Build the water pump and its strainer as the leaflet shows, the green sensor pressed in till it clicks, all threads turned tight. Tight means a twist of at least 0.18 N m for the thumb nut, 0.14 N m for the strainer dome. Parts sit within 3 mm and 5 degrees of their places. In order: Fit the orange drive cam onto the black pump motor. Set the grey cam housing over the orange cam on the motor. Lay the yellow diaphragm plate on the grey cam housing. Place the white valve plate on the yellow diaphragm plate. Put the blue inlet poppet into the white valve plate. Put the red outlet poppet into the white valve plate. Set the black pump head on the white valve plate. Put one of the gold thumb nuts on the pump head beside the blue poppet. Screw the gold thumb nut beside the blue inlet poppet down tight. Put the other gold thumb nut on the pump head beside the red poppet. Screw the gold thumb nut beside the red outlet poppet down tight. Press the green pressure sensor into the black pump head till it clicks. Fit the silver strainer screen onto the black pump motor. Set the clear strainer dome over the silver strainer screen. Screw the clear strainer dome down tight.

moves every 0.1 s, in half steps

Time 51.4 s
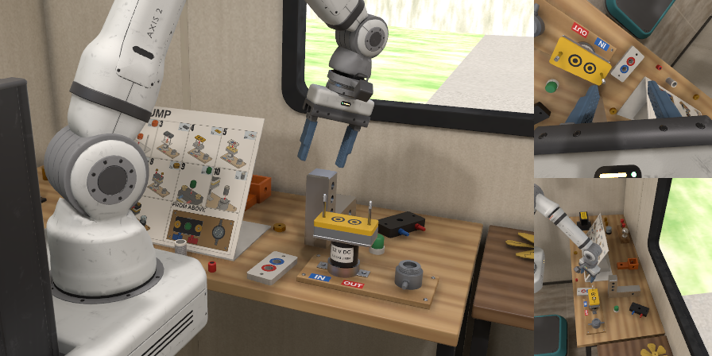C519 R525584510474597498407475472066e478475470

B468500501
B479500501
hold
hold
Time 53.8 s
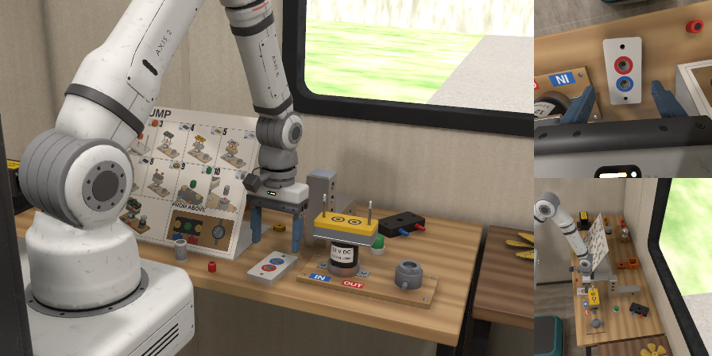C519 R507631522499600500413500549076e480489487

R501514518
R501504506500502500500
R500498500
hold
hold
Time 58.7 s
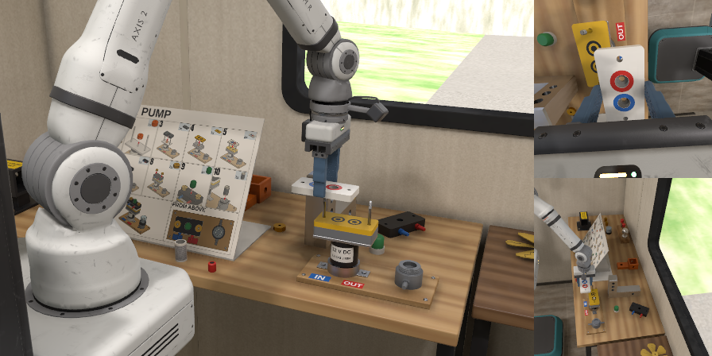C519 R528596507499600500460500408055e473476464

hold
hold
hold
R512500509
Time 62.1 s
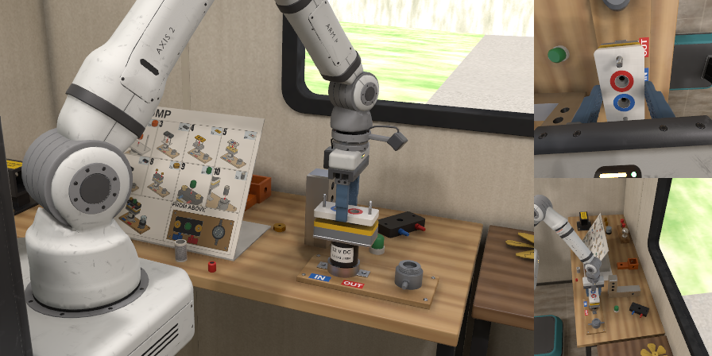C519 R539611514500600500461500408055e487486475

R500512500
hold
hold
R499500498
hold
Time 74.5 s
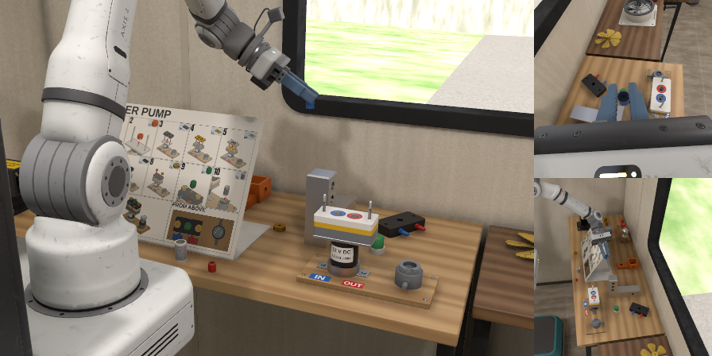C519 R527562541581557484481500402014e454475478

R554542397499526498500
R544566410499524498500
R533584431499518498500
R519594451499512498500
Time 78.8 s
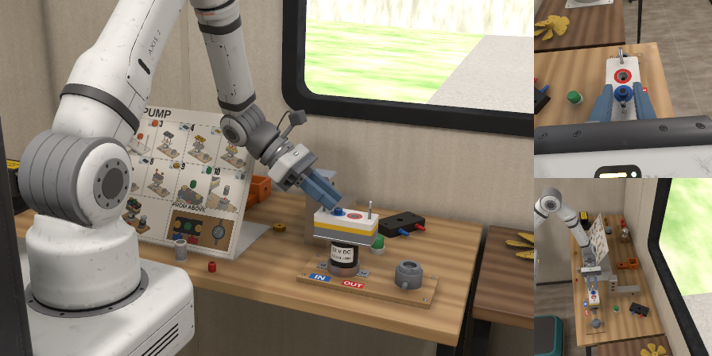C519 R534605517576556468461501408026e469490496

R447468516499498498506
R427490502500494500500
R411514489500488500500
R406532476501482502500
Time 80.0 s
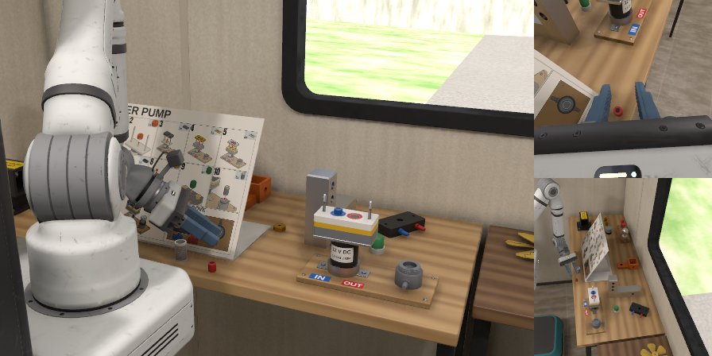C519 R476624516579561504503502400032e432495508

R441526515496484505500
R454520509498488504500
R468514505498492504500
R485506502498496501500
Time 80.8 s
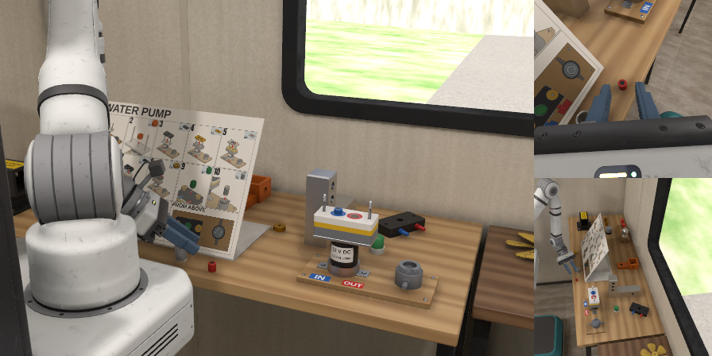C519 R468630518577563509512500401032e423499511

R530530507
R529528506
R525524503
R521522504
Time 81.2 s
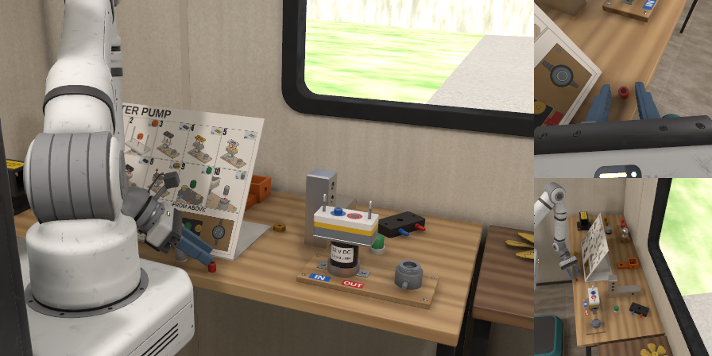C519 R474636519577563509511500401032e428505517

R515518502
R512512500
R507506500
hold
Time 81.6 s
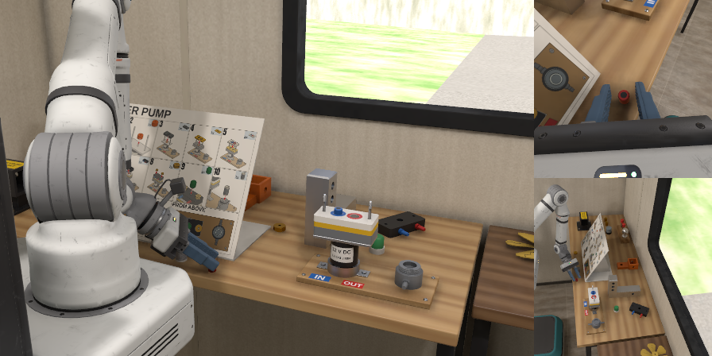C519 R477638519577563509511500401032e431508519

hold
hold
R500498500500500500475
hold
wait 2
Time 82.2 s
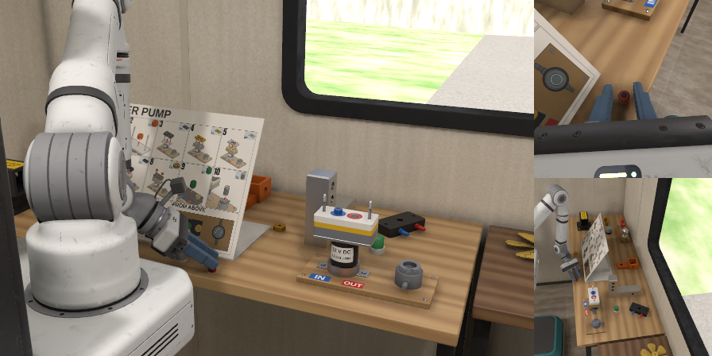C519 R477638519577563509511500401023e431508519

hold
hold
hold
hold
R500492500
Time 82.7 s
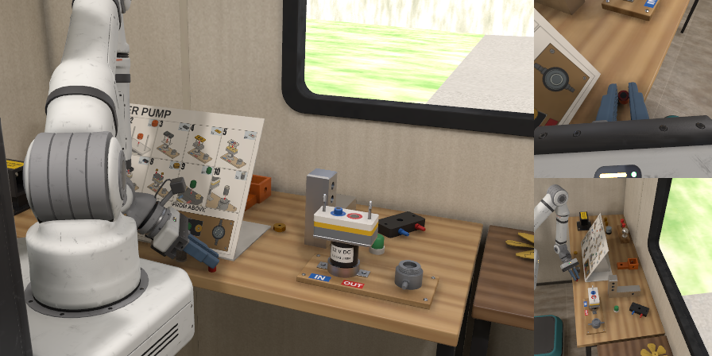C519 R477638519577563509511500401014e431508519

R500478500
R500460500
R503442501
R515426505503502501500
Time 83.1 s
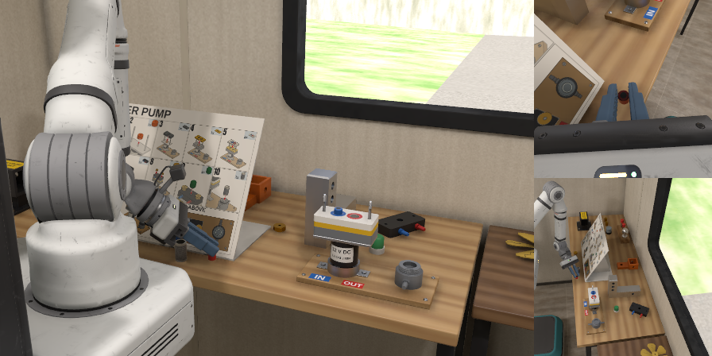C519 R477630520577563509512500401014e432500513

R530414510505504501500
R543404509507506503500
R551396504507508503500
R559398492505510501500
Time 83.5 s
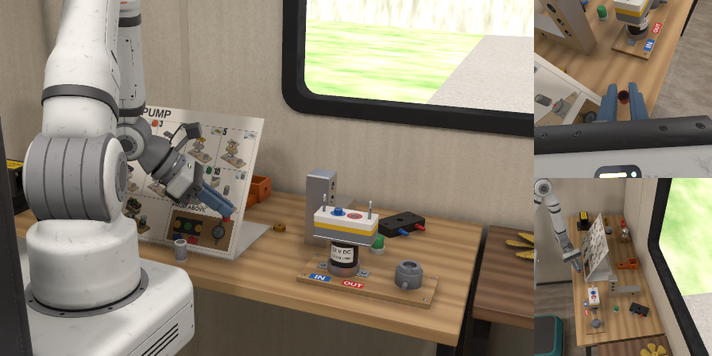C519 R486609521576564508507505400014e440481492

R567406480504510500500
R580424470500510500500
R594448459496512500500
R604480463495514499500
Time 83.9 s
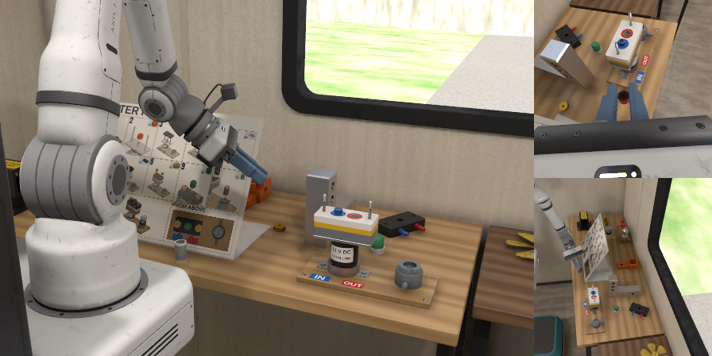C519 R503592515576565503499505400014e448472471

R609510478493514497500
R608524493493512497500
R603526503495508499500
R589522504497506499500
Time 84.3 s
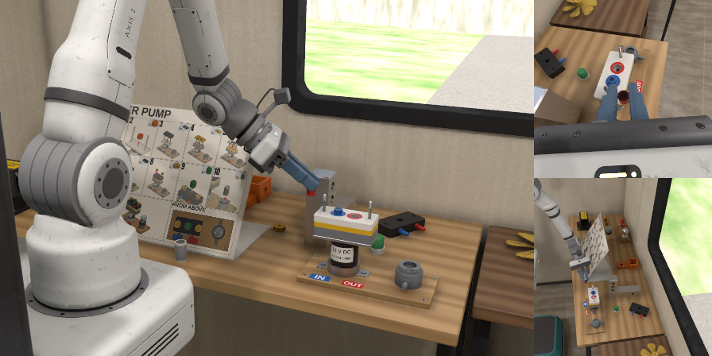C519 R527595512576564493490500400014e460476477

R578520504499506498500
R567520506501504497500
R554522504501504497500
R538522500
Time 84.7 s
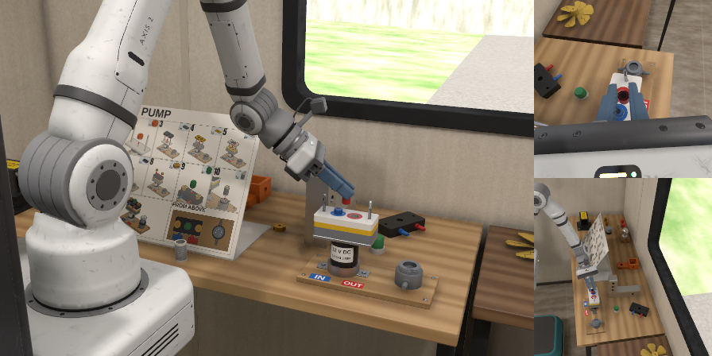C519 R542600513577563490486500401014e470481482

R522522501
R510518501
R503508501
hold
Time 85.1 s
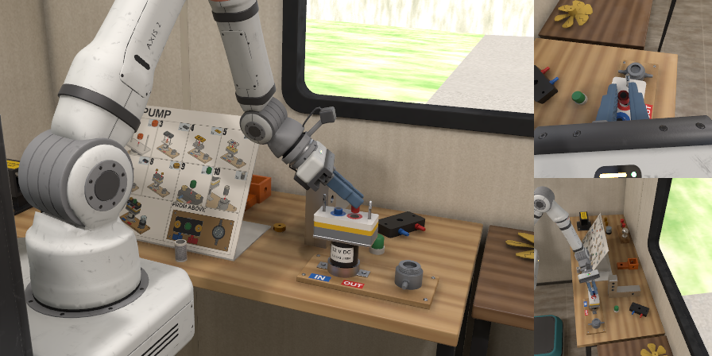C519 R545603513577563489486500401014e474484484

hold
hold
hold
R500502500
R500504500499500498500
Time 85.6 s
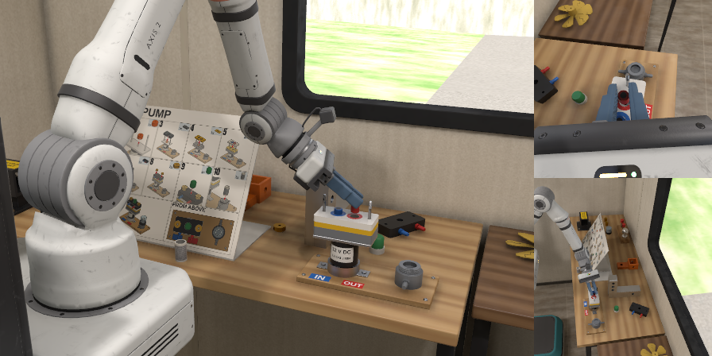C519 R545604513577563489486500401014e474484484

R500506500
R500506500
R500506500
R500508500
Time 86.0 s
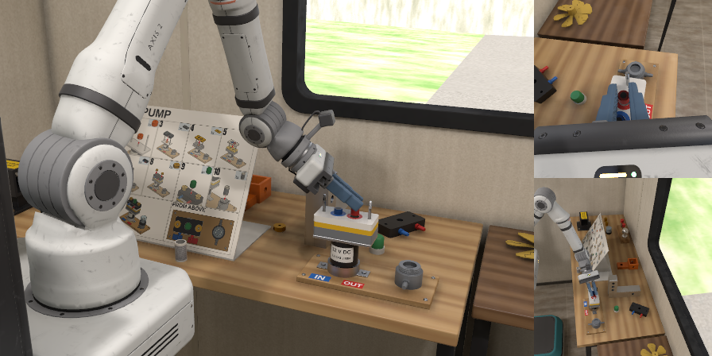C519 R545605513577562489486500401014e474485485

R500510500
R500510500
R499510498
R499510498
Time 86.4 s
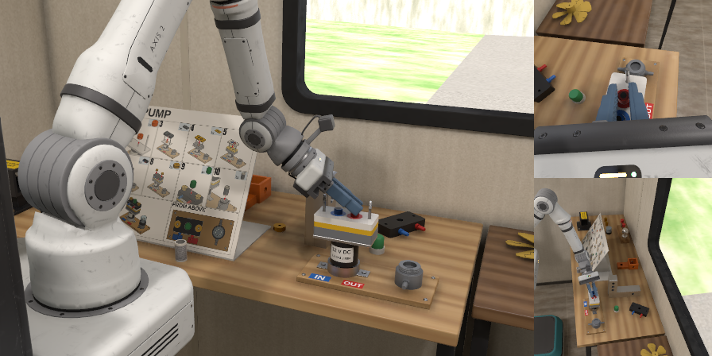C519 R545607513577562489486500401014e475487487

hold
hold
R500500500
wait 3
R500500500500500500511
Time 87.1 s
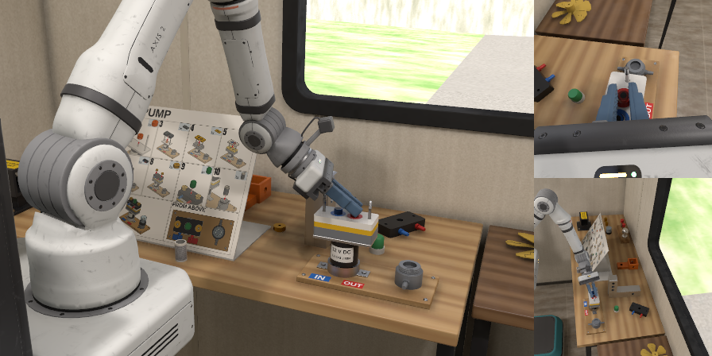C519 R545608513577562489486500401014e476487487

hold
hold
hold
hold
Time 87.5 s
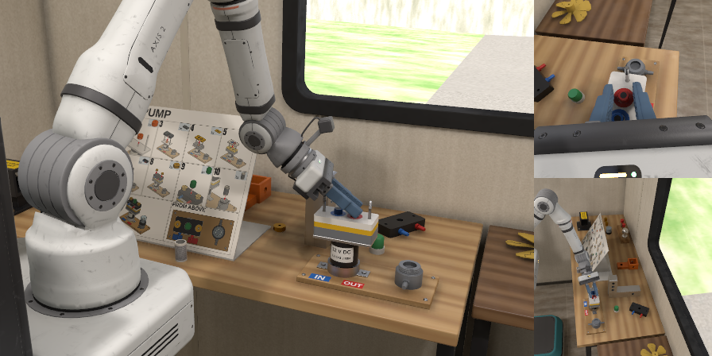C519 R545608513577562489486500401025e476487487

R491492501
R477482505500500500540
R462466507500500500540
R454454509498500501540
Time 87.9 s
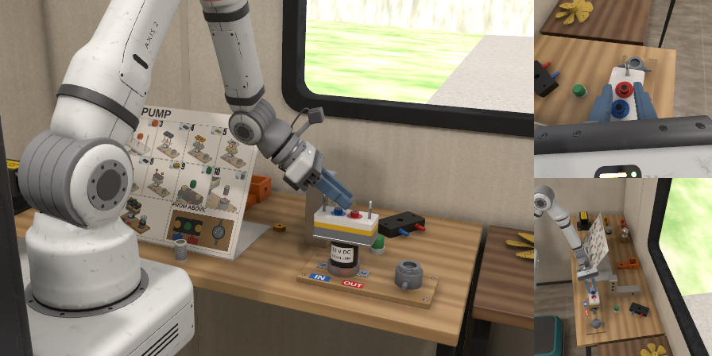C519 R539602514577562489486500401032e471484485

R472456519492498510540
R499464533486494520539
R521470546487490524500
R529470552490486525500
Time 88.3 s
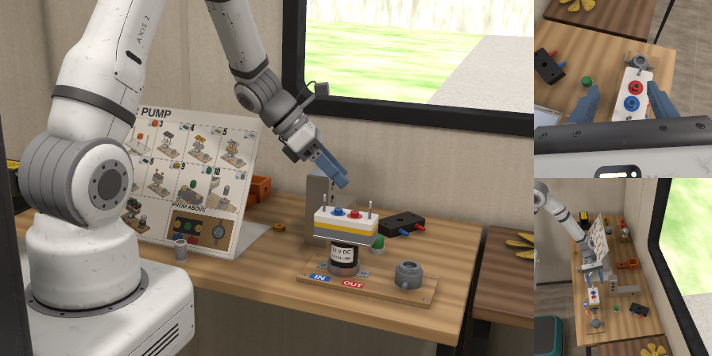C519 R539594522569572487492490401068e467480481

R533470557492482526500
R534474564494478525500
R540488574498474524500
R548502583502468522500
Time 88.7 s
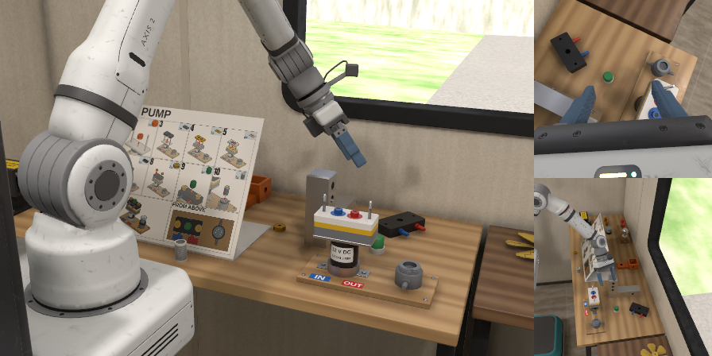C519 R547590537556583496512487402076e471481481

R556528585506466517500
R560554583509466511500
R560576576510470505500
R559586567510472501500
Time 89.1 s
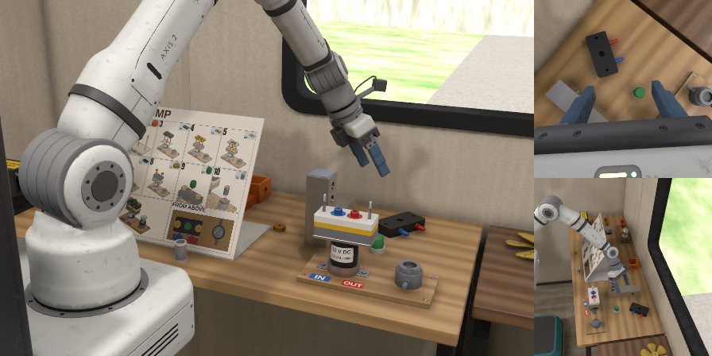C519 R560603554548587513535494407076e483492490

R552590555508476498500
R543590544508478498500
R532584534508482498500
R524574525508486498500
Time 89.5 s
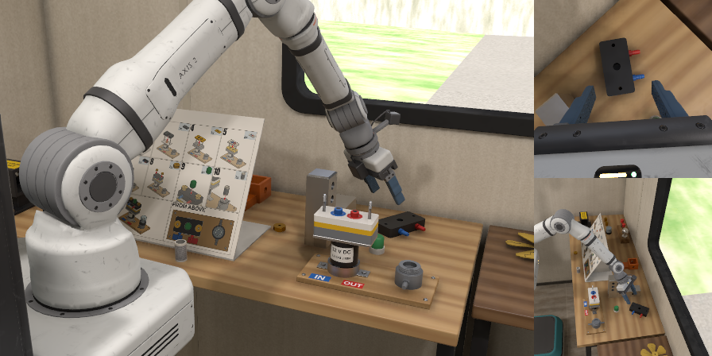C519 R569621564547585524549498413076e494507498

R516560518506488499500
R513546513503490498500
R509526506
R501510502
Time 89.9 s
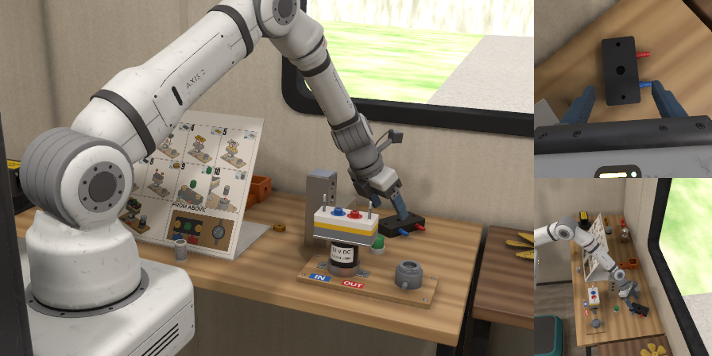C519 R572630566546584529553500415076e499515501

hold
hold
R511510507500498500500
R521522515
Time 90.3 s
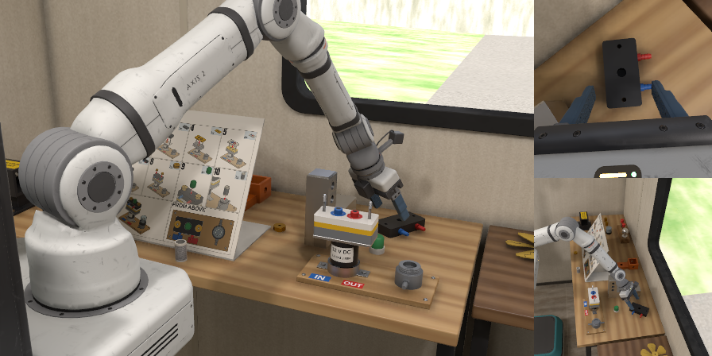C519 R573631567546584529554499416076e499517501

R525530518500498500500
R525526518
R523524514
R519522512
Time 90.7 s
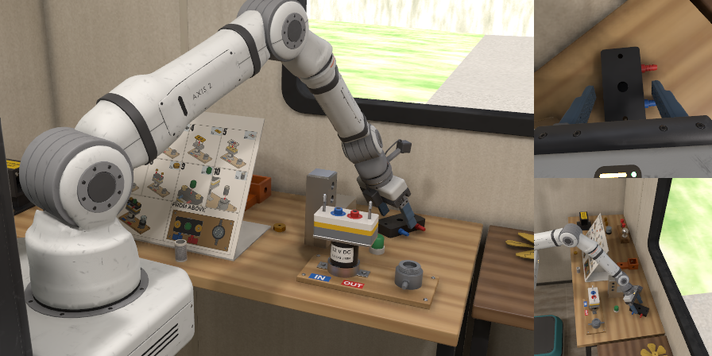C519 R578637571546584529555500416076e503525503

R512516509
R509510506
hold
R503502501
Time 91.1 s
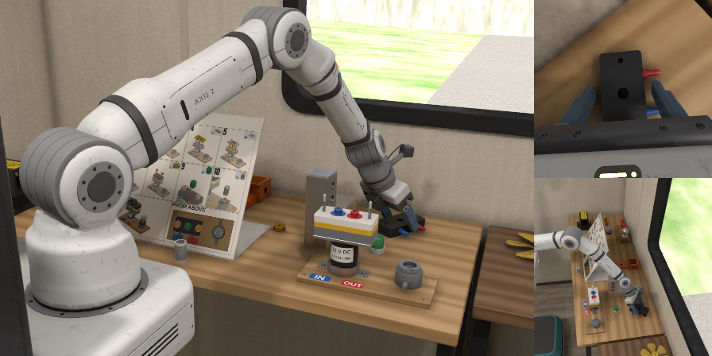C519 R580639572546584529555499416076e504529504

hold
hold
R500498500501500502468
hold
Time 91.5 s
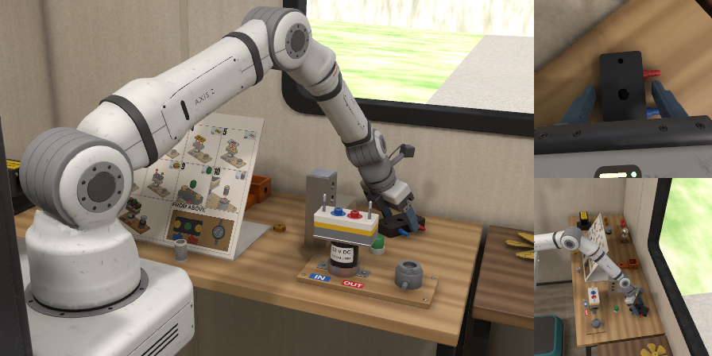C519 R580639572545584530555500416072e504529504

hold
hold
hold
hold
R500498500
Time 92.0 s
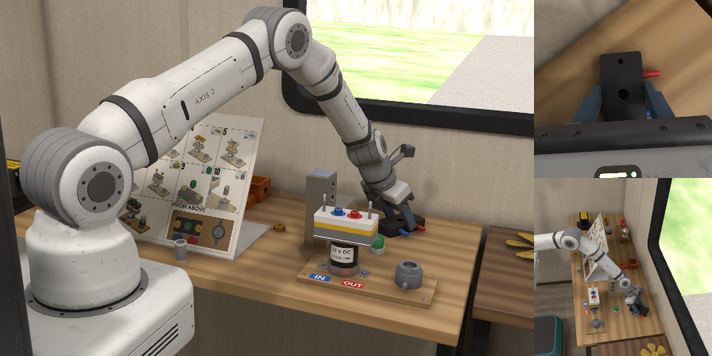C519 R580639572545584530555500416056e504529504

R500484500
R499468498
R498446497
R495430496500504500500
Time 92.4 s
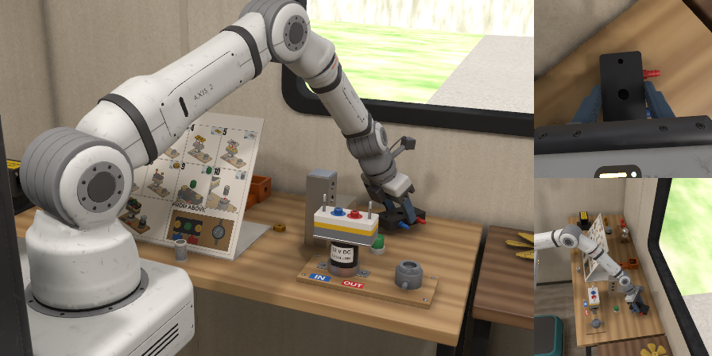C519 R580633572545584530555500416056e503524503

R488412488498510504500
R478400479497518507500
R469390468498524508500
R459390459496528509500
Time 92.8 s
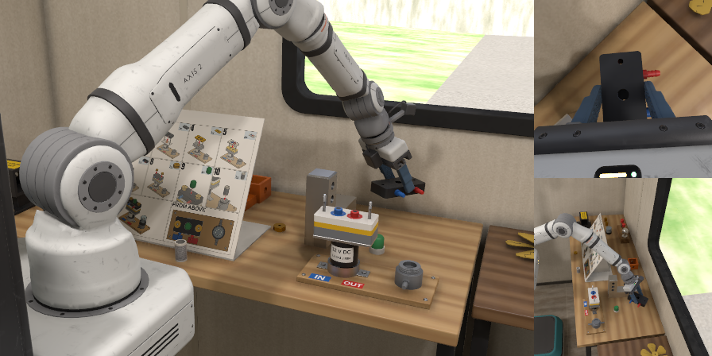C519 R576612568545586523544501410056e496509498

R453398449496532509500
R446408439496538509500
R437432424494546506500
R432456411492554502500
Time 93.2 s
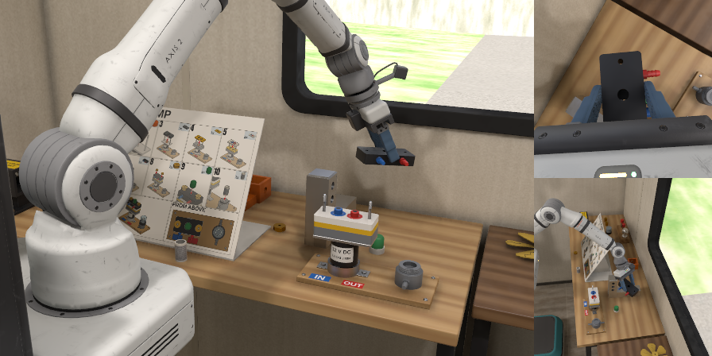C519 R564593554544589508517501401056e485493489

R435484408495554499500
R443502410494550494500
R450508418495544491500
R456508428497538490500
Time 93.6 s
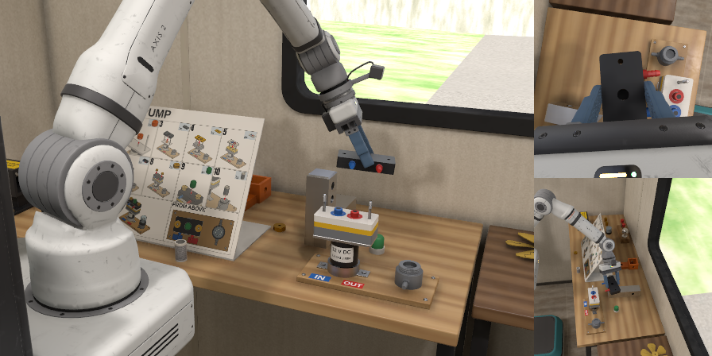C519 R551591536547588488480498402056e476485484

R465510439498532489500
R475514452498524489500
R484518470499516494500
R491520485501508497500
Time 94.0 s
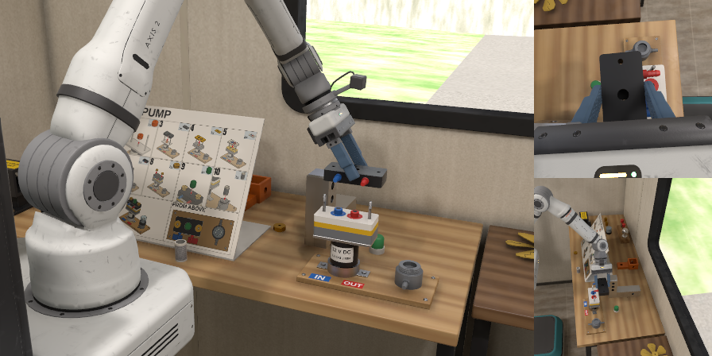C519 R546594525550584479462499408056e474483482

R496514493
R499504498500502500500
hold
hold
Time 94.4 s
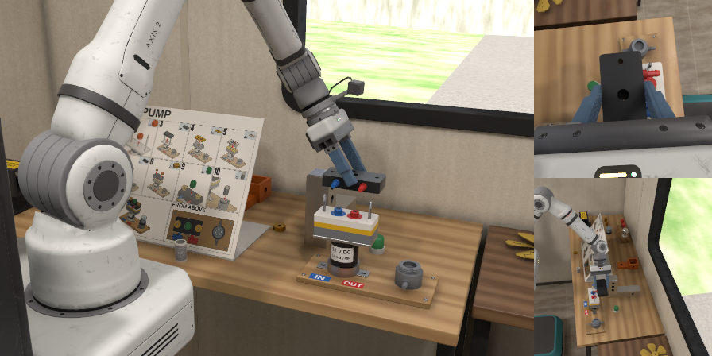C519 R545596524550584478460500408056e474484483

R494500487
R492500475
R487500468
R487500468
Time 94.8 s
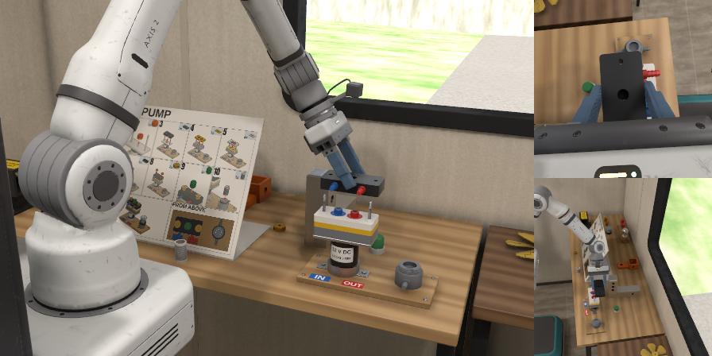C519 R544596520550584478460500408056e473482481

R487502471
R488502477
R491502482
R494502487
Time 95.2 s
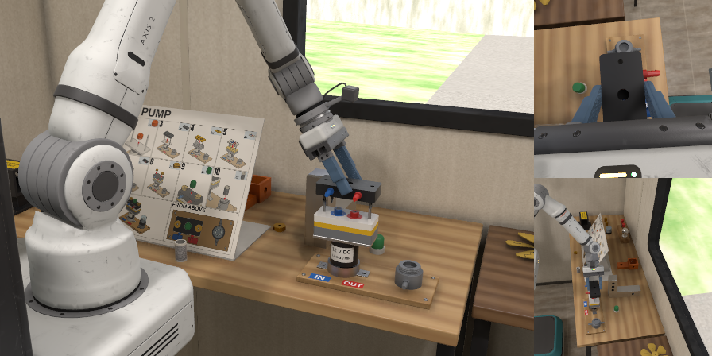C519 R541597515550584478460500408056e472480478

R498500492
hold
hold
hold
R500502500
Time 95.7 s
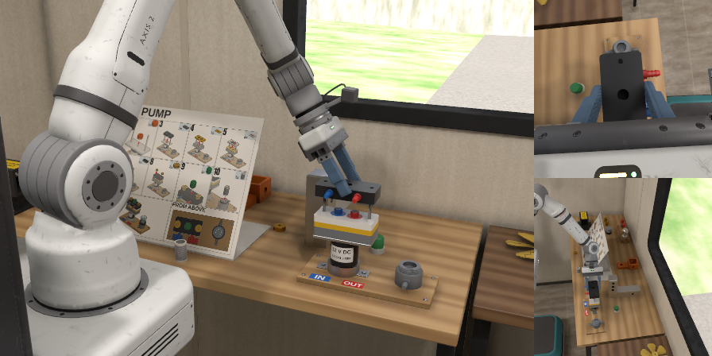C519 R541597514550584478460500408056e472480477

R500506500
R500508500
R500508500
R500510500
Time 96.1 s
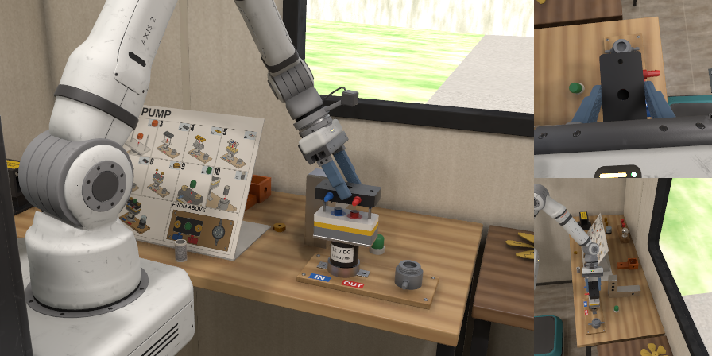C519 R541599514550584478460500408056e472481478

R500510500
R500508500
R497508499
R497508499
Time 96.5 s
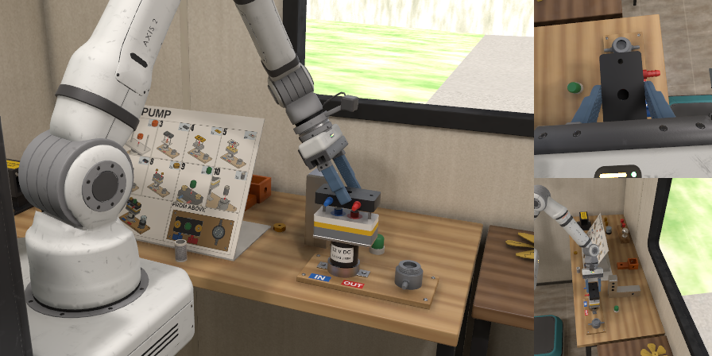C519 R541601514550584478460500408056e473482480

R500508500
R500508500
R500510500
R500510500
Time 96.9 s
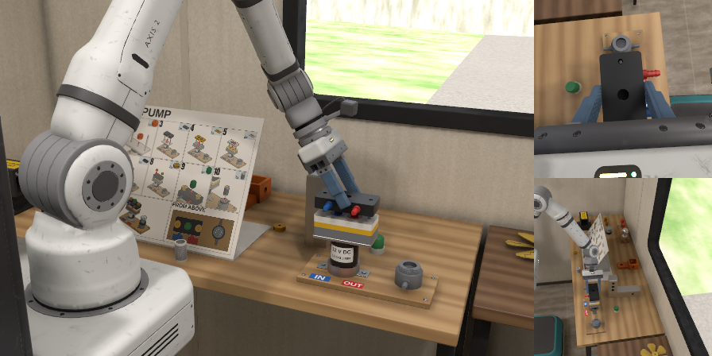C519 R541604514550584478460500408056e474483481

R500508500
R500508500
R500508500
R500508500
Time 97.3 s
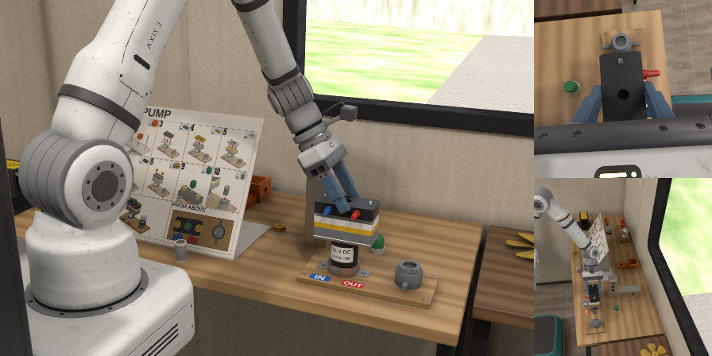C519 R541606514550584478460500408056e475484482

R499508498
R499506498
R500504500
R500502500
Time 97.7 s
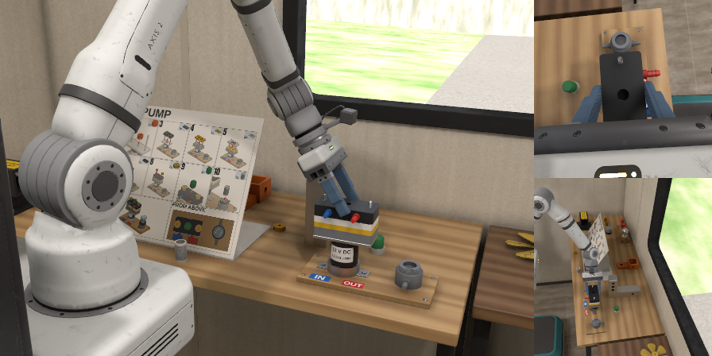C519 R541607514550584478460500408056e476484482

R500502500500500500500
hold
hold
R500498500
hold
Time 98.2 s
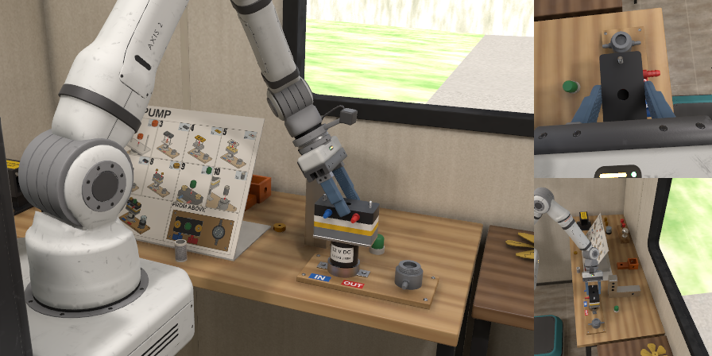C519 R541607514550584479460500408056e476484482

hold
hold
R500500500500500500510
hold
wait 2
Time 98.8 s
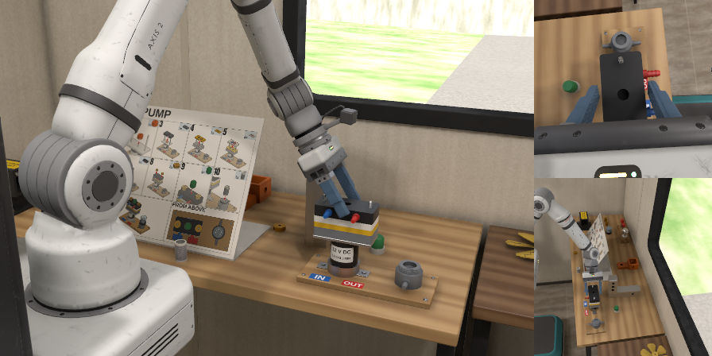C519 R541607514550584478460500408066e476484483

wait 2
R496494500
R486484504
R476470510502502499500
R466456518507506500500
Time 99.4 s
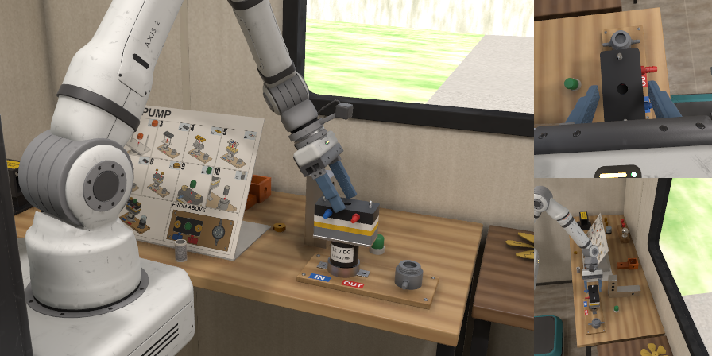C519 R538604515550584479460501408066e473482481

R462454523516516500470
R468466524531530497500
R474478527541542498500
R482484528545548501500
